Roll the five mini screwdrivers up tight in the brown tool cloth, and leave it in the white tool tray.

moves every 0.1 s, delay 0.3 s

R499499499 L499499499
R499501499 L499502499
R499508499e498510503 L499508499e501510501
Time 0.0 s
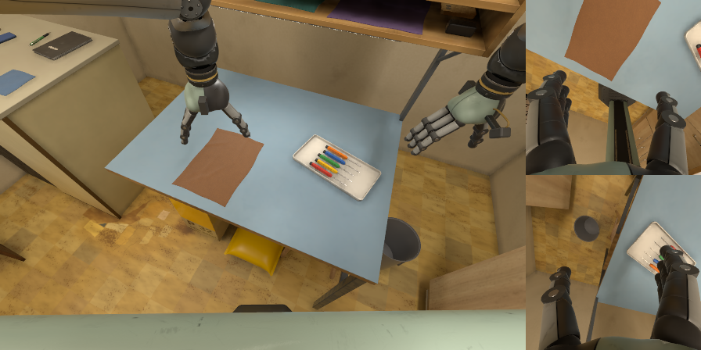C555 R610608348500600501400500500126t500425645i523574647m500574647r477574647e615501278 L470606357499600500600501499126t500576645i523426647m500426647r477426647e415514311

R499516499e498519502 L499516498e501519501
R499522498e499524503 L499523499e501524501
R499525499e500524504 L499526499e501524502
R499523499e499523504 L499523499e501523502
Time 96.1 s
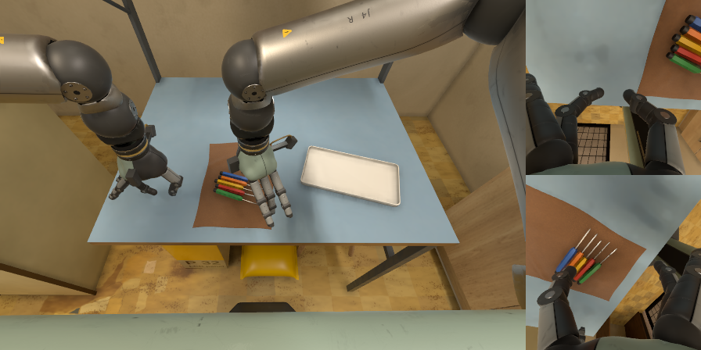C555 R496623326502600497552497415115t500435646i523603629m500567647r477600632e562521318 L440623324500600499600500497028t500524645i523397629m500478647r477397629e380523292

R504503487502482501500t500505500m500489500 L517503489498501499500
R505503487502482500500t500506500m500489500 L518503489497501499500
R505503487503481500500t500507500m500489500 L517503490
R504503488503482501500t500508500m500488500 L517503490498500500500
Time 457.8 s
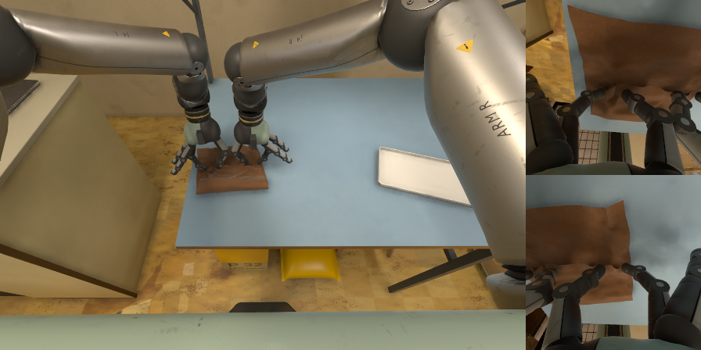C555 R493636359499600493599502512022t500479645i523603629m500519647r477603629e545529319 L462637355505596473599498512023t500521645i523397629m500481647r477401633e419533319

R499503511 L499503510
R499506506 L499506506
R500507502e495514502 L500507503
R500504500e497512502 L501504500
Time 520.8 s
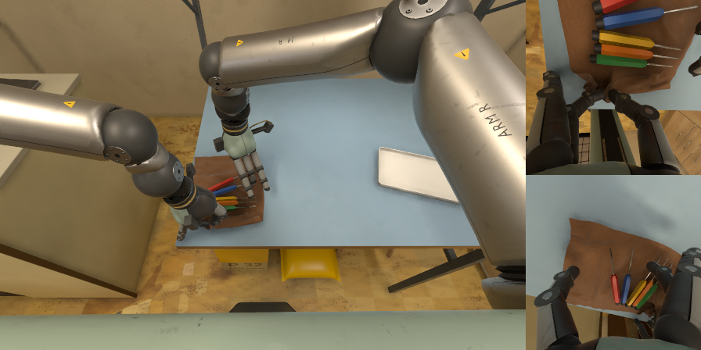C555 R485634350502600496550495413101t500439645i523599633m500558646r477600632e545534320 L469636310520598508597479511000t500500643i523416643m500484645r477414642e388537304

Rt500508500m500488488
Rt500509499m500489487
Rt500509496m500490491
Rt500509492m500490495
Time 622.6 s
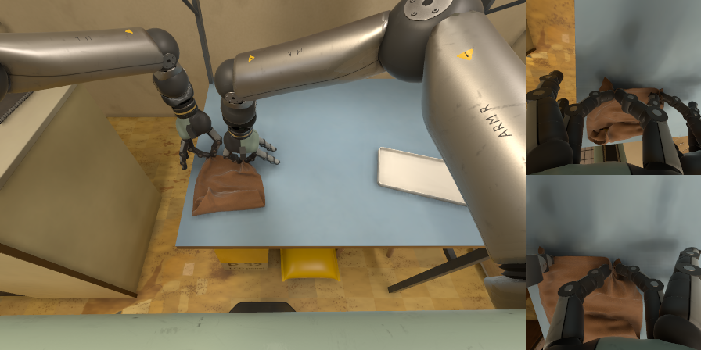C555 R485640362496598517599502512004t500488643i523597634m500510645r477599632e547534321 L460637365520597487597482514000t500510643i523422645m500495642r477422645e406541316

R503501499i500495503m500468479r500494505
Ri500497502r500493505
Rr500493504
Ri500495503r500494504
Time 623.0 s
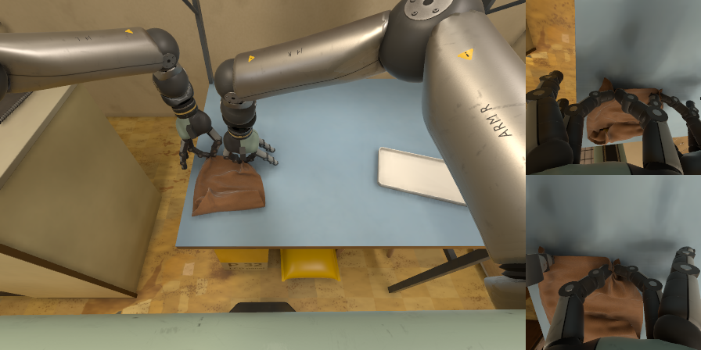C555 R485640362496598517599502512000t500489643i523593637m500507644r477595635e548534321 L460638365520597487597482514000t500510643i523422645m500495642r477422645e406540316

Rr500495503
Rr500495503
Ri500496502r500497502
R502500499r500498501 L501498498
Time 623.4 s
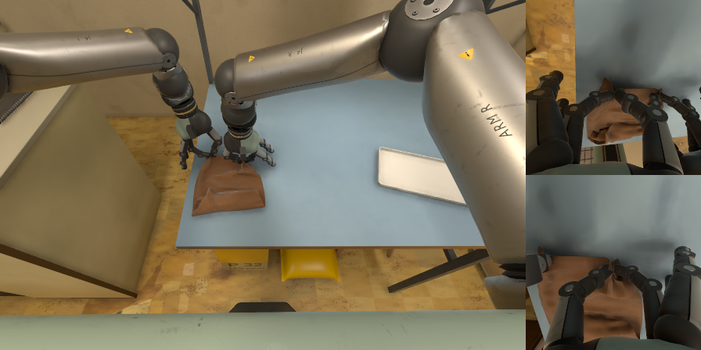C555 R485640362496598517599502512000t500490643i523588640m500507644r477587641e548534321 L460637365520597487597482514000t500510643i523422645m500495642r477422645e406540315

R502498498i500496502r500498501 L501497497
R502495498i500496502r500499500 L501495496501500501500
R501493497500501500500r500499500 L502493495502500502500
R501491496501501501500t500518491i500497501m500474485r500498501 L503491494502501502500
R502489494501500502500t500513495i500496502m500482491r500495502 L502491494502501502500
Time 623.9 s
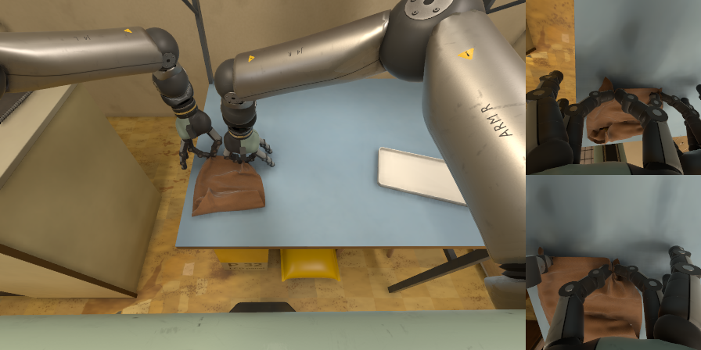C555 R485640361497598517599501512000t500490643i523583643m500507644r477584643e548533320 L460637364520597487597482514000t500510643i523422645m500495642r477422645e406540315

R502486493501499502500t500509497m500487494 L503492493501500502500
R502486493501499502500i500497501r500497501 L503492493501500502500
R502489494501500502500t500510496i500499500r500498501 L502493494
R501494496m500486493 L501496496
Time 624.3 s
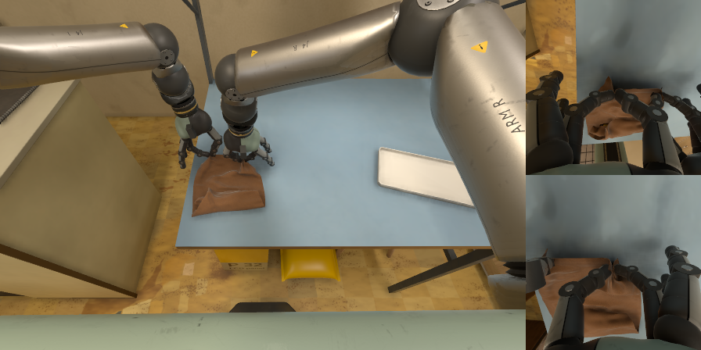C555 R486636360495598518599502512000t500489643i523579645m500507644r477581644e550531320 L460634363518598490598484513000t500510643i523422645m500495642r477422645e404538314

hold
hold
hold
hold
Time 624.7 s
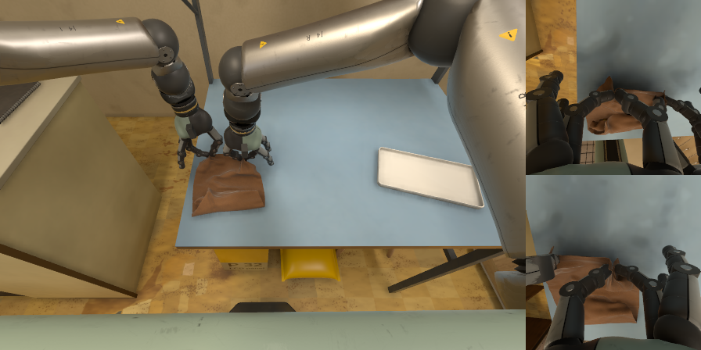C555 R486632358493598519599505512001t500489644i523577646m500508645r477578645e553528320 L461632361516598491598485513000t500510643i523422645m500495642r477422645e403536314

hold
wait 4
R502493493500498500500 L502493492501498501500
R503487488500497500500 L503487485502497502500e492490494
R503483486501497501500 L504484482503497502500
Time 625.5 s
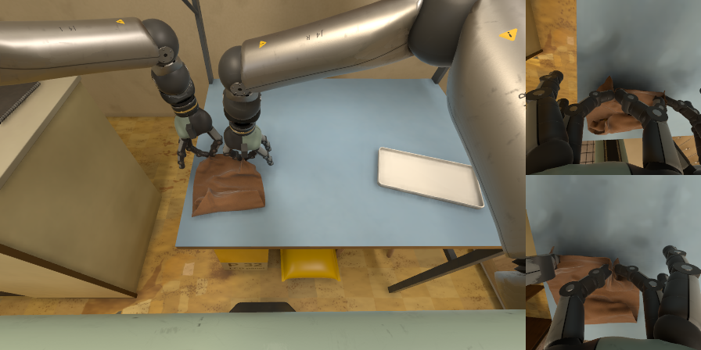C555 R486632358493598519599505512001t500489644i523577645m500508645r477577646e553528320 L461632361516598491598485513000t500510643i523422645m500495642r477422645e403536314

R503484484501497501500 L504484481502497502500
R503485484501496501500 L504486480502496501500
R504487482501496500500 L505486479502496501500
R505486480502496500500 L505487477502495501500
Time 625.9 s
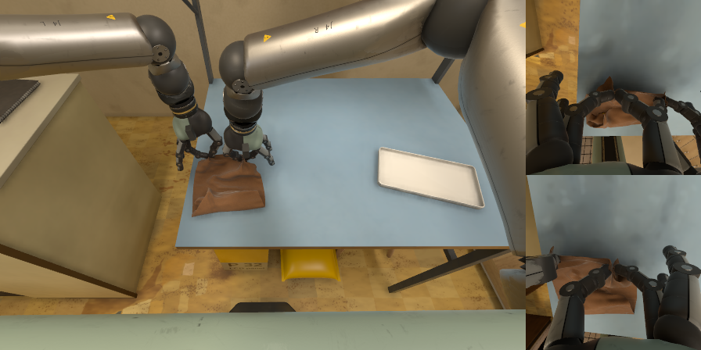C555 R486628354492598519599505516001t500489644i523577645m500508645r477577646e556525319 L462628356514599494598487516000t500510643i523422645m500495642r477422645e400533311

R505488479502496500500 L505488476502495501500
R506491478501496501500 L505491475502496501500
R506494477501496501500 L506494474501496501500
R506497477502496500500 L506497474501496502500
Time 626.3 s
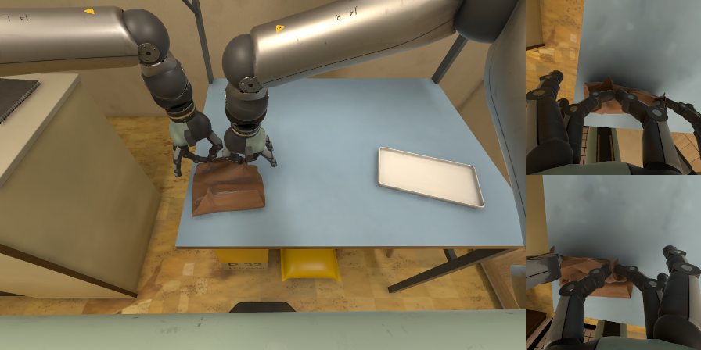C555 R488622347490597521597505522001t500489644i523577645m500508645r477577646e560520317 L463622347513599498597488522000t500510643i523422645m500495642r477422645e395530308

R506498477502496500500 L505499474502496502500
R505501478501496501500 L505501476502496501500
R504505479501497501500 L505504477501496501500
R504507481501497500500 L504507479501497501500e501500501
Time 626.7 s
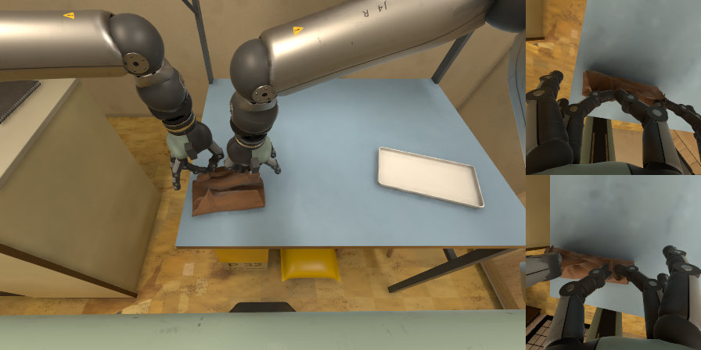C555 R490619337488597523596505528001t500489644i523577645m500508645r477577646e564517316 L465619337511599502595489528000t500510643i523422645m500495642r477422645e392529306

R504507483501497500500 L504508480501497501500
R503508484e499501501 L504508482501497501500
R503508486500498500500 L503508484
R503508489501498500500 L502508486500498500500
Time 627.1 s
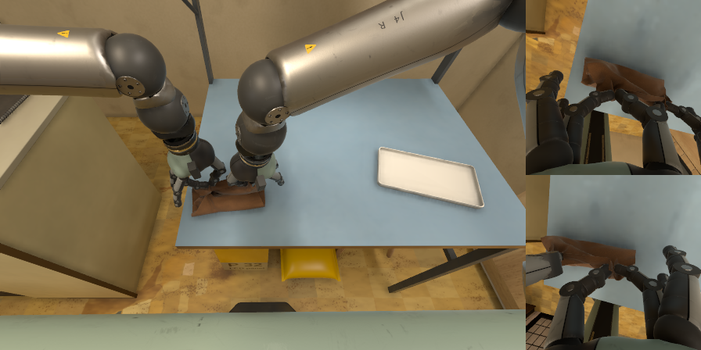C555 R491621329486596524594505533001t500489644i523577645m500508645r477577646e566517316 L467621327510599505594489533000t500510643i523422645m500495642r477422645e392529305

R503509490 L502509488500498500500
R502509490500499501500 L503509489501499501500
R502508490500499501500 L503508489501499501500
R502504494 L502504493
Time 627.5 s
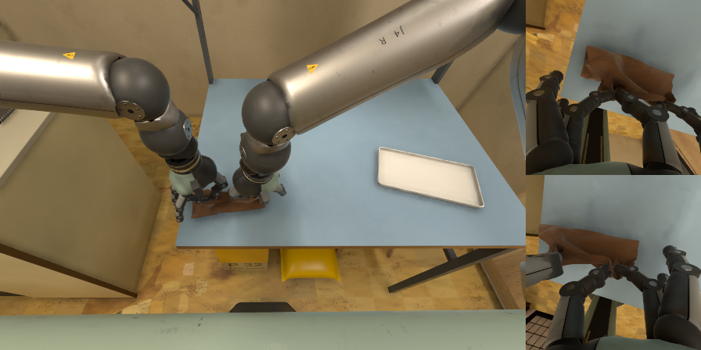C555 R492625323486596525593505536001t500489644i523577645m500508645r477577646e565518316 L468625320509599506593490536000t500510643i523422645m500495642r477422645e393531307

hold
L500500499
hold
hold
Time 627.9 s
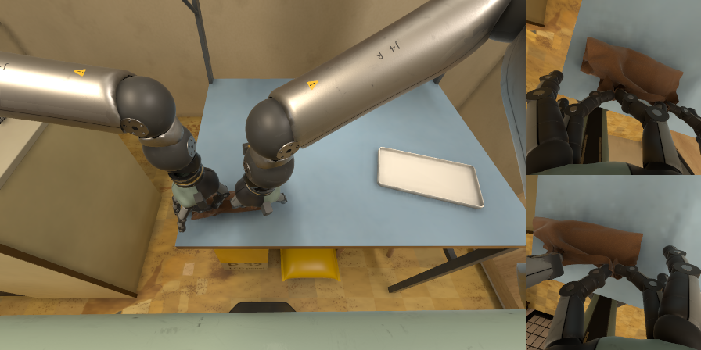C555 R493628320484596525593506536001t500489644i523577645m500508645r477577646e565520317 L468628317508599507592490538000t500510643i523422645m500495642r477422645e394533308

hold
R501502496 L501502496
R501506494501499499500 L500505493501501501500
R500507493 L500507492501501502500
R500507493 L501507492
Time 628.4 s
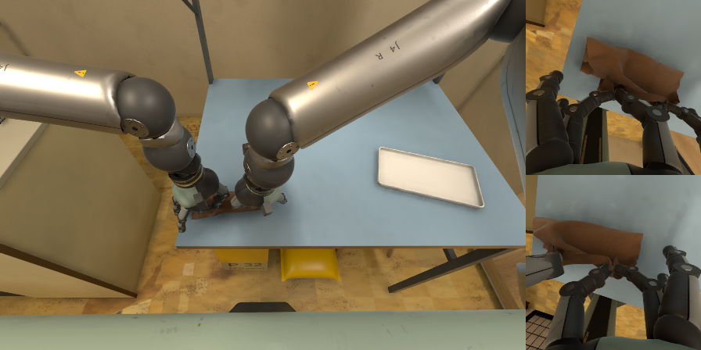C555 R493628320484596525593506536001t500489644i523577645m500508645r477577646e565520317 L468629317508599507592490538000t500510643i523422645m500495642r477422645e394533308

R501507494 L501506492500501502500
R501506494501500499500 L501506493
R501506494 L501506494501501502500
R500506494 L500505493
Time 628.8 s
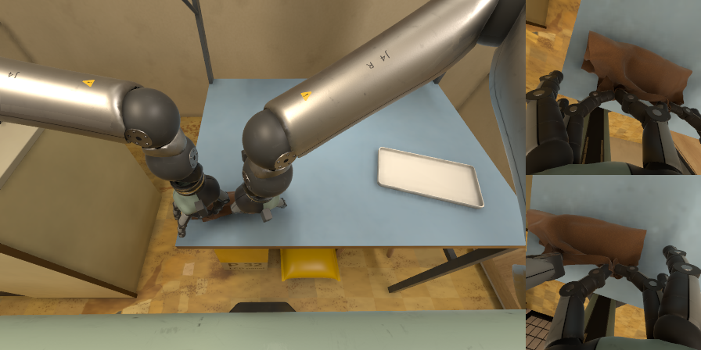C555 R493631318485596525593504537001t500489644i523577645m500508645r477577646e562522318 L468631314506599508593491537000t500510643i523422645m500495642r477422645e396534309

R501503496500501500500 L500503495
hold
hold
hold
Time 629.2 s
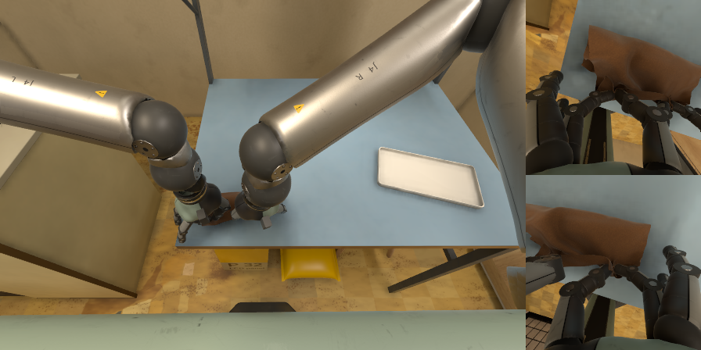C555 R493634316486595526593503537001t500489644i523577645m500508645r477577646e559524319 L468634311504600509593493535000t500510643i523422645m500495642r477422645e398536311

R502501499 L500500499500500501500
R503502499t500507497i500504498m500489495r500504498 L498502498t500482491i500496498m500522488r500497498
R504502499t500498499i500514493m500500499r500514493 L497502498500501501500t500496497i500486493m500506498r500486492
R505501499t500490501i500519489m500510502r500523485 L497502498t500509501i500482490m500489504r500482490
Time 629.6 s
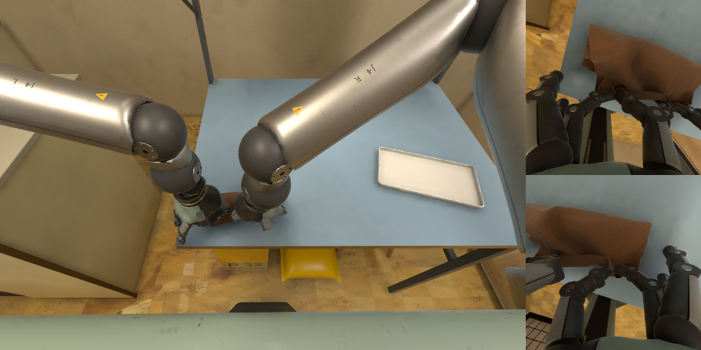C555 R493634315486596526593503537001t500489644i523577645m500508645r477577646e559524319 L468635311504600509593493535000t500510643i523422645m500495642r477422645e398536311

R505501499t500489501i500518489m500513502r500520487 L497502498500500501500t500512501i500482489m500484504r500482489
R504501499t500489501i500512491m500513502r500513490 L498502498t500513502i500488491m500482504r500487490
R503501498t500494501i500509493m500507501r500507494 L499500498t500508501i500491493m500490502
R502500498 L500499497t500503501
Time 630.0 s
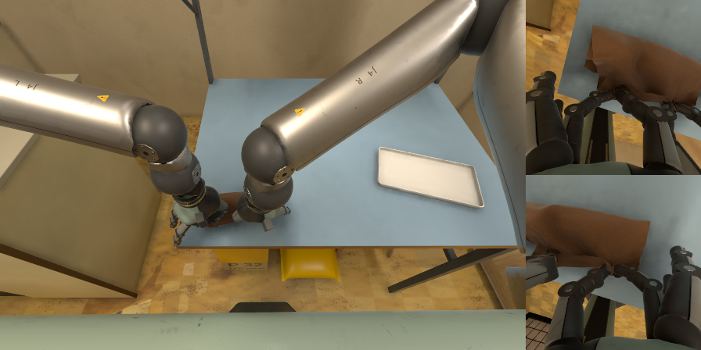C555 R494635315486596526593503537005t500486644i523588640m500509645r477589640e560524319 L467636311503600509594494535001t500512643i523411640m500494643r477411639e398536311

R503497495499502499500 L499498495r500497498
R505495492498505499500i500503497 L498496493m500501500r500498498
R506493491498507499500 L497495492r500496496
R507491492497508499500 L497494492500499500500r500497497e498492497
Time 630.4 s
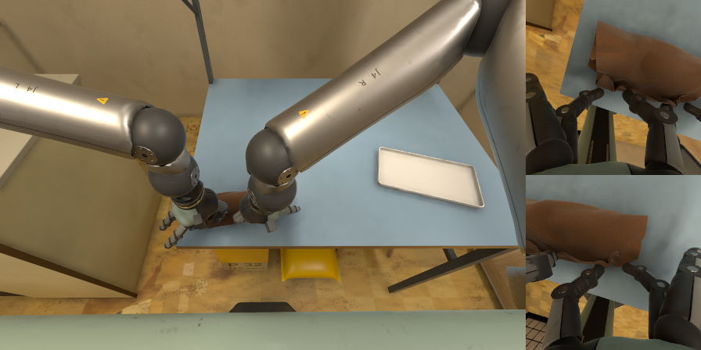C555 R495636315486596526593503537026t500477645i523600632m500521647r477602630e561525319 L466636310502600509594495535027t500523645i523398630m500478647r477402633e398537311

R508487494497510499500i500503497 L497491493499496501500e501485498
R508484497496512499500 L496487495499493501500e502480496
R507486500496514500500 L496486496498492501500e499481494
R505489502497515500500 L495487498498491501500
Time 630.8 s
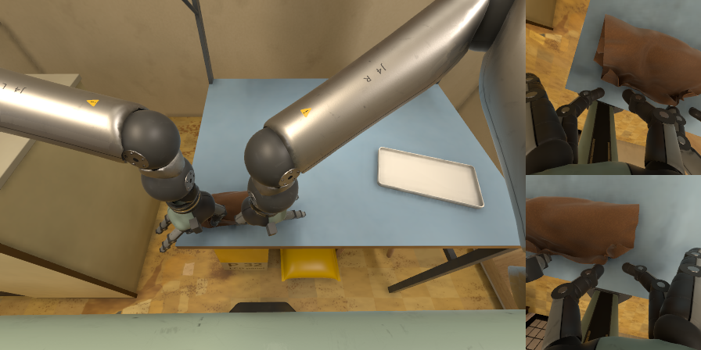C555 R498633312490597524596503528026t500477645i523600631m500521647r477603629e561523318 L464635307503600509593494535026t500523645i523399630m500479647r477399630e397535310

R504492504498517500500 L495490501499489500500
R503494505498518501500 L495492503499487500500
R503495505498517501500 L495494504499486500500
R503496506498517501500e502497499 L495495505499486500500
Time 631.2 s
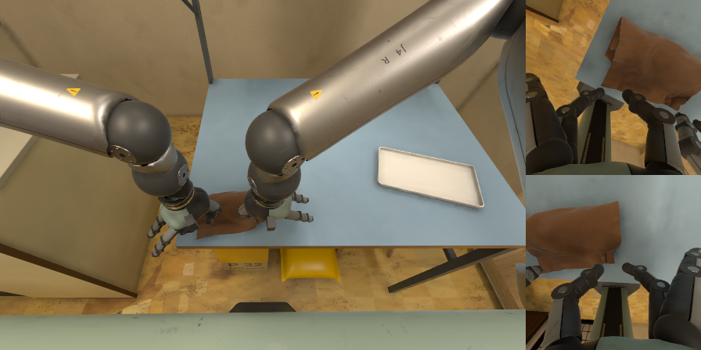C555 R500627312495598520600504507026t500477645i523600631m500521647r477603629e563519317 L462629306500600507589497546026t500523645i523399630m500479646r477398629e396527308

R503496506497518501500 L495495505500485499500
R503496505498518502500 L495495505500485499500
R502495505498518502500 L494495506499486500500
R503495506498518501500 L494495506499486500500e496496495
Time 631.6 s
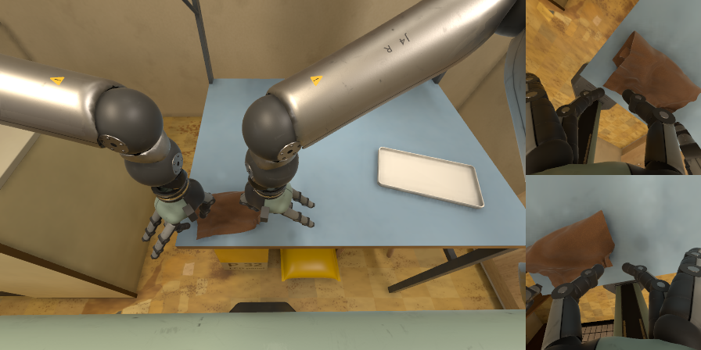C555 R502625314499598518598505480026t500477645i523600631m500521647r477603629e564518317 L460627308499600505577497563026t500523645i523399630m500479646r477398629e393526306

R503496506498518501500 L495495505500486500500e498490495
R503497506498517501500 L496495505500486500500e500488495
R502498505498517501500 L497496505499486500500e498491496
R500499505498518501500 L497498506499486500500
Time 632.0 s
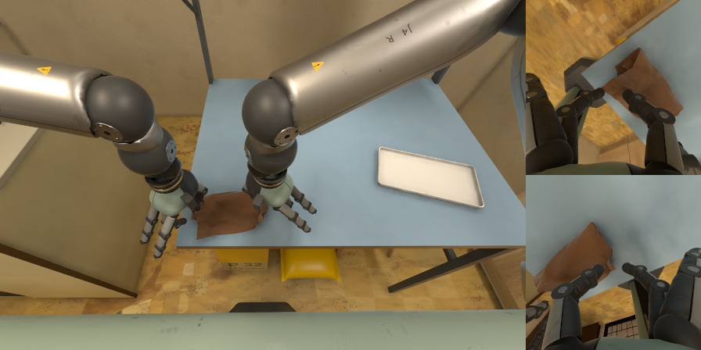C555 R503624317501599514589506454026t500477645i523600631m500521647r477603629e566518316 L457625311499600504561497579026t500523645i523399630m500479646r477398629e390526303

R498501505498518501500 L498500506499486500500
R498502506498517501500 L499501506499486499500
R498502505498517502500 L500501507500486499500
R498502505498518502500 L501501506500486500500
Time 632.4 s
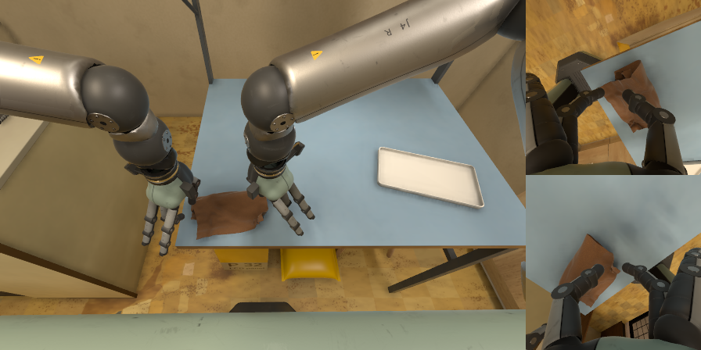C555 R503623320502599510573505432026t500477645i523600631m500521647r477603629e567520317 L455623314499600503543498590026t500523645i523399630m500479646r477398629e390522301

R498502505498518501500 L501501506500486500500
R498502505498518501500 L500502506499486500500
R498502505498518501500e498499500 L500502506499486500500
R498502505498518501500e496492498 L500501506500486500500
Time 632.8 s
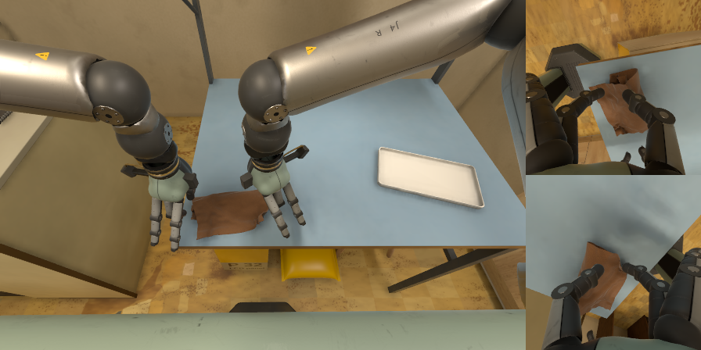C555 R502624322502600506552504415026t500477645i523600631m500521647r477603629e568523318 L455624317499600502523498597026t500523645i523399630m500479646r477398629e390524302

R497501505498517502500e498497499 L500501506500486500500
R498501504498516502500 L500501506499487499500
R500500503499510501500 L501501503499492499500
L501500501500497500500
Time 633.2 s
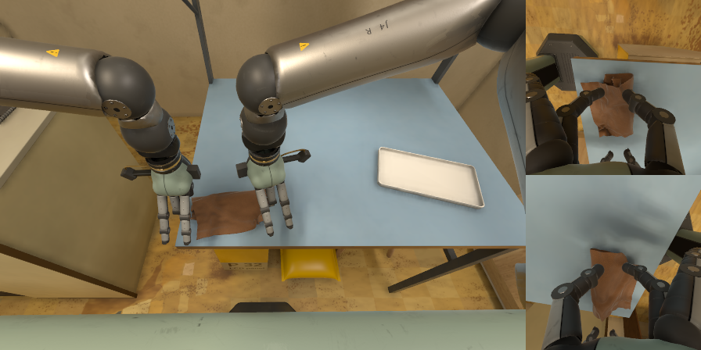C555 R501625325502600503530502405026t500477645i523600631m500521647r477603629e566522318 L455625319499600501504499600026t500523645i523399630m500479646r477398629e390525302

hold
R500500498500500500500
Rt500499500m500502500 Lt500502500m500498500
R501500500500501501500t500496500m500505500 L501500499501500499500t500505500m500495500
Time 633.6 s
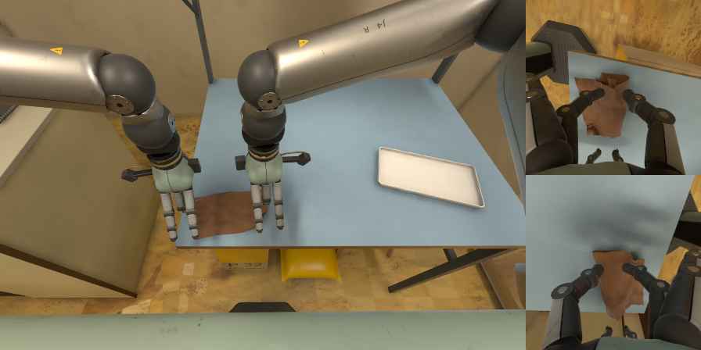C555 R500626326501600500512500401026t500477645i523600631m500521647r477603629e567523318 L455626322500600500489500599026t500523645i523399630m500479646r477398629e390526303

R501501501500502502500t500492500m500508500 L501501499501500498500t500509500m500491500
R501501501500502503500t500489500m500511500 L500501499501500498500t500511500m500489500
R500501501501502503500t500488500m500512500 L500501499501500498500t500512500m500488500
R500501501501502502500t500488500m500511500 L501501499501500498500t500512500m500488500
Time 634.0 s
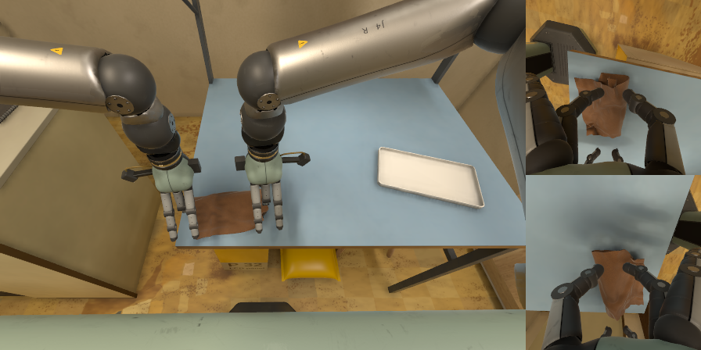C555 R500626327500600500511500401028t500476645i523600631m500522647r477603629e567524318 L455626322500600500489500599028t500524645i523399630m500478647r477398629e389526302

R500501500500502502500 L500501499501500498500t500511500m500489500
R501501501500502503500 L500501499501500498500m500493500
R501501501m500502500 L500501498501500498500
R501501500501501502500 L501501498501500498500
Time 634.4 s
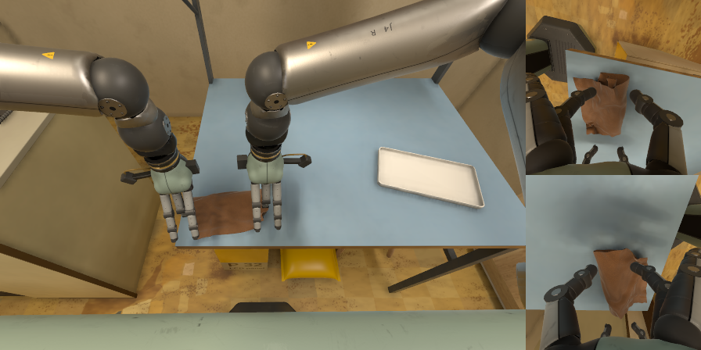C555 R500627327497600501508501400052t500465645i523600631m500535647r477603629e570525318 L454627322504600502489499599053t500536645i523399630m500465647r477398629e387528301

R500501500501502503500 L500501499501500498500
R500501500500502503500 L500502499e498501499
R501502500500502502500 L501504499501500499500
R501503501 L501504500
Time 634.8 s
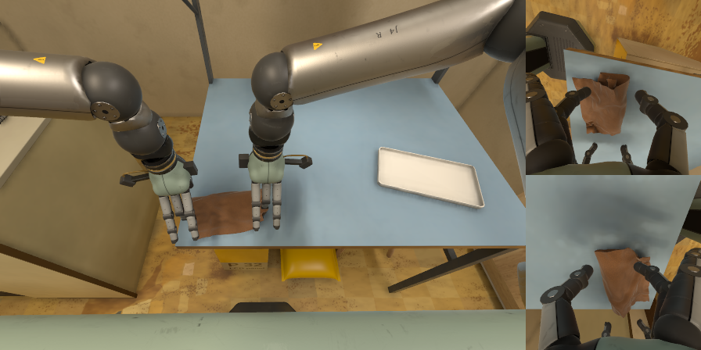C555 R500627328493600501506502400061t500460645i523600631m500538647r477603629e572526318 L454628322507600503488498599066t500543645i523399630m500459647r477398629e384529299

R500504501501501501500 L501505499
R500505501 L501504499
R501507500 L501504499
R501507499 L501504499
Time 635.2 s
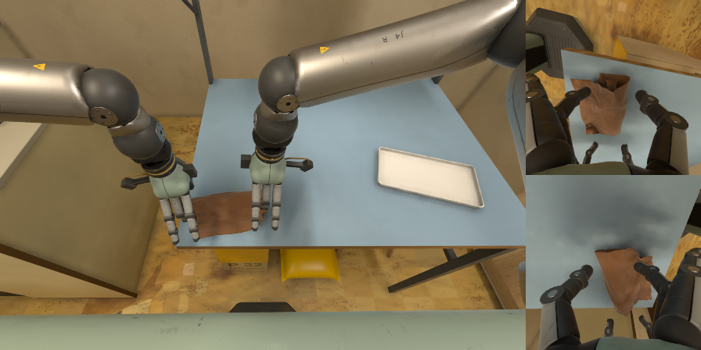C555 R499629329490600502503502400061t500460645i523600631m500538647r477603629e574528319 L454630322508600504489497599067t500543645i523399630m500459647r477398629e383530299

R500506499 L500505499
R500503499
hold
L501499499
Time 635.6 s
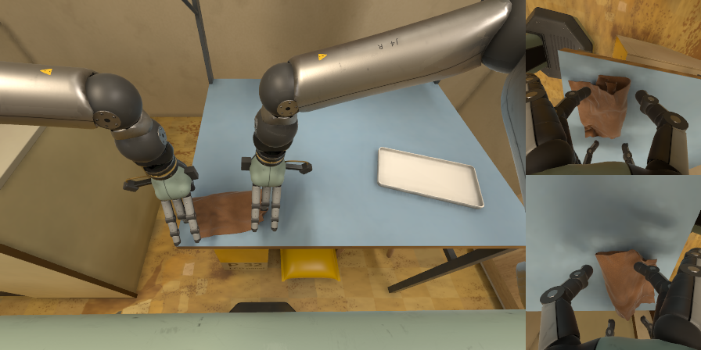C555 R499632329490599502503503400061t500460645i523600631m500538647r477603629e574530319 L454632322508600504488497599067t500543645i523399630m500459647r477398629e384532299

hold
R501500499 L501500499
R501504499499500500500 L501504499499500500500
R501507500498500500500 L501508500498500500500
R501509500 L501509500
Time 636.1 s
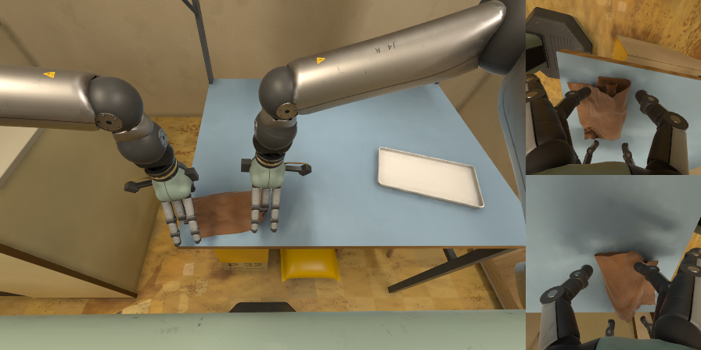C555 R499633329490599503503503400061t500460645i523600631m500538647r477603629e574531319 L454633322508600504488497599067t500543645i523399630m500459647r477398629e384532300

R501508500499500500500 L501508500499500500500
R501506499 L501507499
R501504499 L501505499
R501504499 L500504499
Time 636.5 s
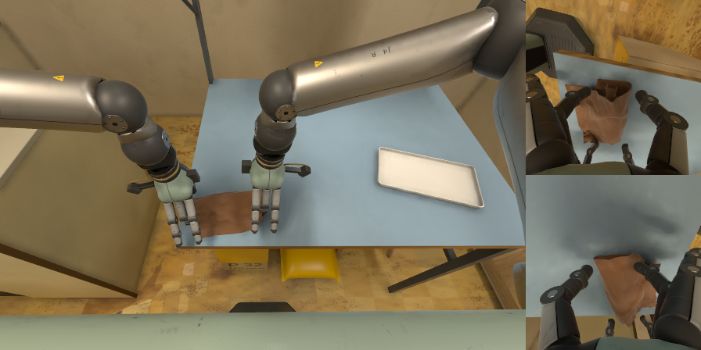C555 R499636329490599501503501400061t500460645i523600631m500538647r477603629e574533320 L454636322508600502488499599067t500543645i523399630m500459647r477398629e384534301

R501504499 L500504499
L501503499
hold
hold
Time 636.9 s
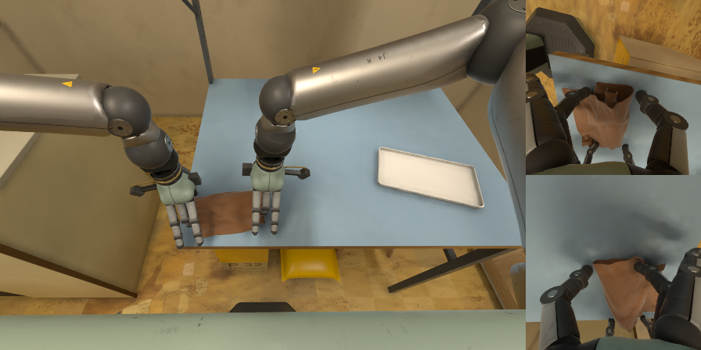C555 R500638329490599500503500400061t500460645i523600631m500538647r477603629e573535320 L454639322509600502489499599067t500543645i523399630m500459647r477398629e385536301

hold
R500500499
R500501499 L500500499
R501502499 L500501499
R501502499 L501502499
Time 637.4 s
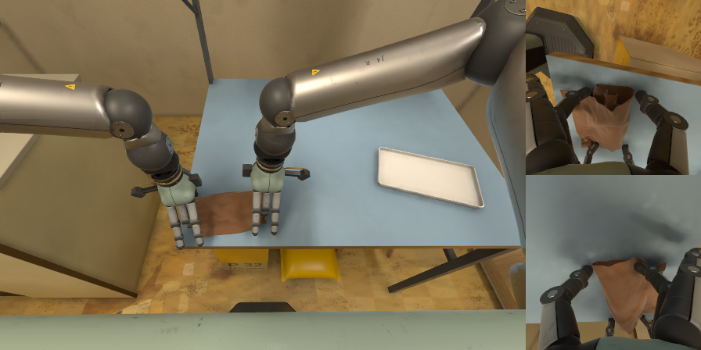C555 R500639329490599500503500400061t500460645i523600631m500538647r477603629e573535320 L454640322509600502489499599067t500543645i523399630m500459647r477398629e385536302

hold
R501502499 L501501499
Rm500501500
Rt500500499
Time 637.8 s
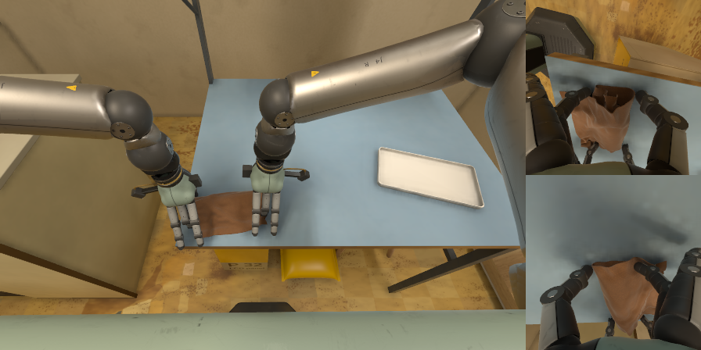C555 R499640329490599500503500400061t500459645i523600631m500538647r477603629e573536321 L454640322509600502489499599067t500543645i523399630m500459646r477398629e385537302

hold
L501501499m500499501
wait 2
L501501499500500500500
R501501499499499500500m500501501 L501501499499500500500
Rm500502501
Rt500500501 Lm500498500
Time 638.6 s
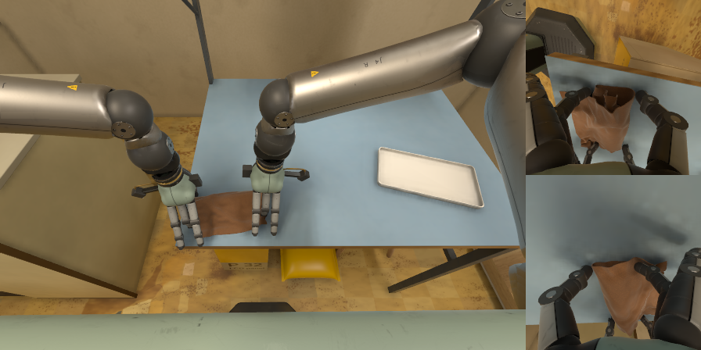C555 R499640330490599500503500400062t500459644i523600631m500539646r477603629e573536321 L454640322509600501489500599067t500543645i523399630m500459647r477398629e385537302

R500502499 Lt500501500
hold
Rt500499501
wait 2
Rt500503500i500502498m500497500 Lt500497500m500503500
